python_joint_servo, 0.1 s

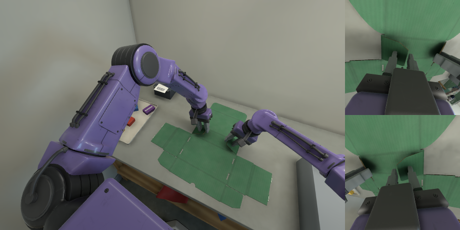R joints 88 9 71 60 -48 -69 59, 584 28 45, -2 32 -95, 5 -95 -32, 30. L joints 117 12 15 80 12 -45 12, 577 167 45, 2 -32 -95, 5 -95 32, 30. Torso joints 750. Base. Head 34 49. Camera 114 44 663, 55 37 -75, 56 -83 0
right.servo_j([1.529, 0.157, 1.232, 1.043, -0.838, -1.203, 1.035])
right.gripper.move(0.030)
left.servo_j([2.048, 0.206, 0.265, 1.388, 0.203, -0.791, 0.204])
left.gripper.move(0.030)
torso.move(0.750)
base.move(0.000, 0.000, 0.000)
head.move(0.597, 0.849)

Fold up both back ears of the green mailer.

right.servo_j([1.496, 0.118, 1.221, 0.993, -0.848, -1.175, 1.014])
left.servo_j([2.005, 0.188, 0.276, 1.365, 0.201, -0.761, 0.197])
base.move(0.000, 0.000, -0.001)
head.move(0.595, 0.849)
